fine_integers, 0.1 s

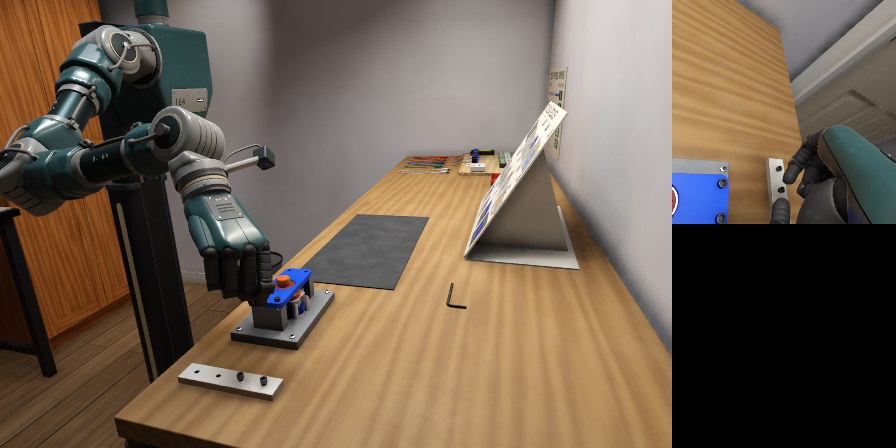R 551 -497 76, -2 -9 -100, 87 -49 2, 6, tips 17 32 106, 18 62 108, 7 43 74, -10 40 65, -22 39 59. Base. Camera 832 -896 318, -35 89 -30, 94 35 -6
55109,-49737,7565,26594,15478,-995,594,1728,3183,10642,1772,6237,10821,659,4316,7396,-990,4003,6507,-2164,3909,5871,0,0,0

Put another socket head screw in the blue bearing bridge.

56166,-53474,6642,27431,13295,-2698,622,1769,3105,10654,1760,6276,10815,656,4327,7420,-991,4008,6609,-2107,3913,5940,10,9,4
